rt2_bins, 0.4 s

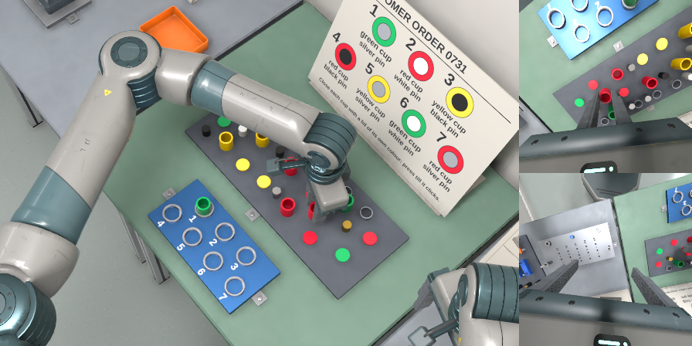R 662 38 216, 0 0 -100, 0 100 0, 128. L 593 367 61, 0 0 -100, 0 100 0, 27. Camera 323 -109 1267, 14 43 -89, 96 -30 1

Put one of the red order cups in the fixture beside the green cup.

0 128 128 128 128 128 128 0 53 139 130 128 128 128 221
